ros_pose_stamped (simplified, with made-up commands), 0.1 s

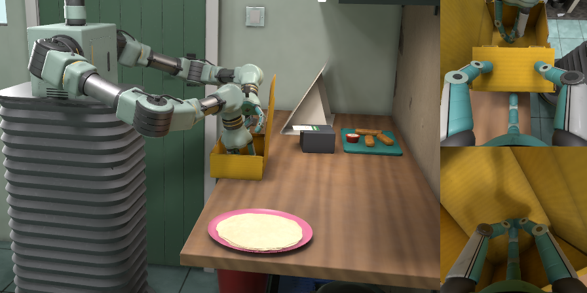R 563 -20 17, 17 27 -95, 51 -85 -15, 0, tips 0 -6 146, 5 2 146, -5 2 146. L 543 129 88, 4 -72 -69, -85 -39 36, 80, tips 0 48 147, 42 -24 146, -42 -24 146. Base. Camera 808 -1656 558, -18 94 -28, 98 20 2
right_pose: {position: {x: 0.5627, y: -0.0199, z: 0.0168}, orientation: {x: -0.953, y: -0.255, z: -0.120, w: 0.111}}
right_gripper: {position: 0.0000}
right_thumb: {thumb_x: 0.0000, thumb_y: -0.0064, thumb_z: 0.1464}
right_index: {index_x: 0.0053, index_y: 0.0021, index_z: 0.1463}
right_middle: {middle_x: -0.0045, middle_y: 0.0022, middle_z: 0.1455}
left_pose: {position: {x: 0.5430, y: 0.1292, z: 0.0877}, orientation: {x: 0.809, y: -0.437, z: 0.207, w: 0.335}}
left_gripper: {position: 0.0800}
left_thumb: {thumb_x: 0.0000, thumb_y: 0.0479, thumb_z: 0.1467}
left_index: {index_x: 0.0415, index_y: -0.0239, index_z: 0.1462}
left_middle: {middle_x: -0.0418, middle_y: -0.0242, middle_z: 0.1465}
base: {forward: 0.0000, left: 0.0000, turn_left: 0.000}

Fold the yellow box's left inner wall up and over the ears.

right_pose: {position: {x: 0.5591, y: -0.0199, z: 0.0035}, orientation: {x: -0.954, y: -0.255, z: -0.110, w: 0.110}}
right_gripper: {position: 0.0436}
right_thumb: {thumb_x: 0.0000, thumb_y: 0.0221, thumb_z: 0.1255}
right_index: {index_x: -0.0299, index_y: -0.0176, index_z: 0.1121}
right_middle: {middle_x: 0.0282, middle_y: -0.0161, middle_z: 0.1137}
left_pose: {position: {x: 0.5435, y: 0.1221, z: 0.0800}, orientation: {x: 0.835, y: -0.451, z: 0.165, w: 0.268}}
left_gripper: {position: 0.0801}
left_thumb: {thumb_x: 0.0000, thumb_y: 0.0480, thumb_z: 0.1468}
left_index: {index_x: 0.0414, index_y: -0.0239, index_z: 0.1470}
left_middle: {middle_x: -0.0419, middle_y: -0.0242, middle_z: 0.1469}
